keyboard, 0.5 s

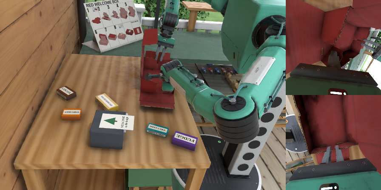R 133 532 1177, -17 96 -21, -98 -17 4, 16. L 155 558 947, 3 71 70, 4 -70 71, 0. Base. Camera 605, 5 55 83, 100 -8 0

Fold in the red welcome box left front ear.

L> d22 w16
